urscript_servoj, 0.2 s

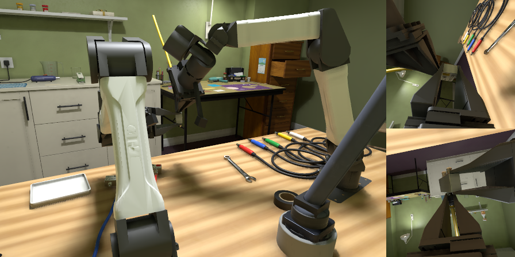R joints 52 20 78 47 132 43, 419 5 182, 79 -8 -61, 9 100 -1, 11. L joints 15 31 117 -56 11 98, 398 26 160, -8 -100 -1, -17 2 -98, 27. Camera -194 421 363, 76 -58 -31, -60 -80 2
servoj([0.8996, 0.3498, 1.3532, 0.8229, 2.3049, 0.7429]) # right
rq_move(218) # right
servoj([0.2656, 0.5352, 2.0494, -0.9774, 0.1855, 1.7097]) # left
rq_move(163) # left

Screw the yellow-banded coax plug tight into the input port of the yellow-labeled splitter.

servoj([0.9174, 0.4044, 1.2704, 0.9364, 2.3816, 0.8870]) # right
rq_move(225) # right
servoj([0.2694, 0.5352, 2.0494, -0.9774, 0.1861, 1.7097]) # left
rq_move(197) # left
